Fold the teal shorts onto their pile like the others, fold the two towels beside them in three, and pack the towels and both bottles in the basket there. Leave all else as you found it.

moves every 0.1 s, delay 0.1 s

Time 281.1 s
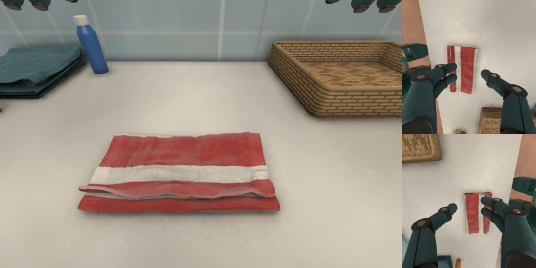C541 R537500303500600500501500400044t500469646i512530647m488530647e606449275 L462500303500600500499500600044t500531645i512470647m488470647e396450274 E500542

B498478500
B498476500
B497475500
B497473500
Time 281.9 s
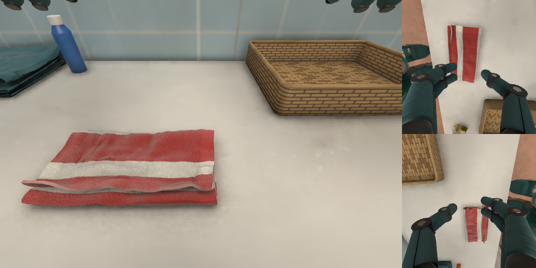C542 R537500303500600500501500400044t500469646i512530647m488530647e605449275 L462500303500600500499500600044t500531645i512470647m488470647e394450274 E500542

B496467500
B496465500
B496464499
B496464499
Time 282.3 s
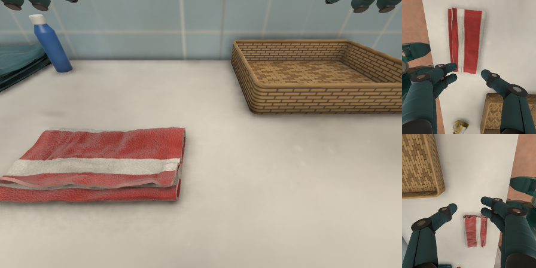C542 R537500303500600500501500400044t500469646i512530647m488530647e605449275 L462500303500600500499500600044t500531645i512470647m488470647e395450274 E500542

B496463500
B496462500
B496461500
B496461500
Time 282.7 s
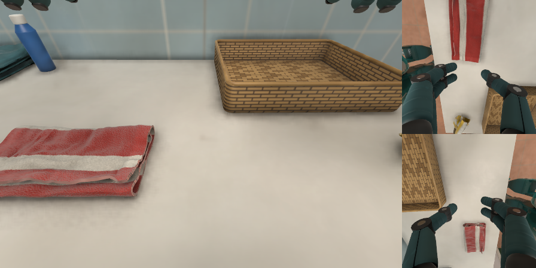C542 R537500303500600500501500400044t500469646i512530647m488530647e605449275 L462500303500600500499500600044t500531645i512470647m488470647e395450274 E500542

B496460500
B496460500
B496460500
B496460500
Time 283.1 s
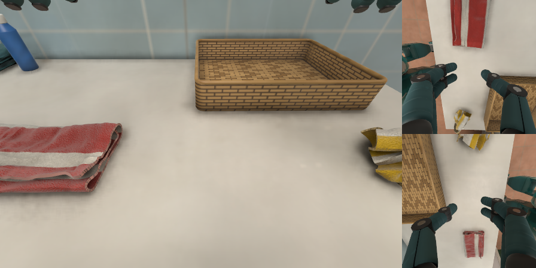C542 R537500303500600500501500400044t500469646i512530647m488530647e605449275 L462500303500600500499500600044t500531645i512470647m488470647e394450274 E500542

B496459500
B495459500
B495460500
B496460500
